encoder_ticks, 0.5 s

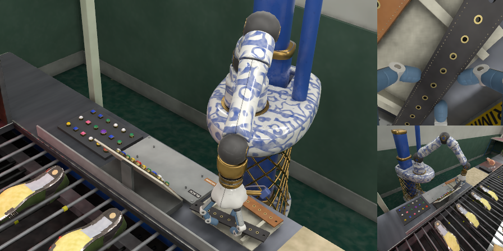R joints -25 43 -13 91 12 48 14, 553 135 9, -1 0 -100, 99 -12 -1, 48, tips 0 -34 136, 26 16 134, -26 16 134. Torso joints 465. Base. Camera 1563 471 1068, -75 -34 -57, -42 91 2
1766,2541,1895,3086,2189,2589,2202,48,0,-34,136,26,16,134,-26,16,134,465,0,0,2048

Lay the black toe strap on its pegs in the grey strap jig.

1772,2442,1859,3223,2201,2553,2254,33,0,-30,134,24,14,133,-24,14,133,465,0,0,2048
